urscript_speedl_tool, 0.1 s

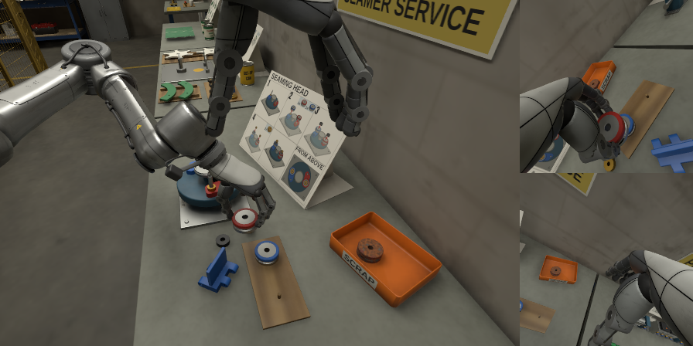R 15 125 256, 0 100 0, 100 0 8, 104, tips 9 -10 133, 25 112 135, 7 113 135, -11 113 131. L -42 460 453, 0 100 0, -99 0 17, 49, tips 13 -16 134, 27 -80 135, 7 -82 135, -11 -46 61. Camera 1457, -1 60 80, 100 2 0

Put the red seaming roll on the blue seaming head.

speedl(in_tool([-0.003, 0.002, 0.001, 0.00, 0.00, 0.00]), a=5) # right
rq_move(0) # right
set_thumb([0.000, 0.000, 0.000]) # right
set_index([0.000, 0.000, 0.000]) # right
set_middle([0.000, 0.000, 0.000]) # right
set_ring([0.000, 0.000, 0.000]) # right
speedl(in_tool([-0.173, 0.155, -0.076, 0.00, 0.00, 0.00]), a=5) # left
rq_move(172) # left
set_thumb([0.000, 0.000, 0.000]) # left
set_index([0.000, 0.000, 0.000]) # left
set_middle([0.000, 0.000, 0.000]) # left
set_ring([0.000, 0.000, 0.000]) # left
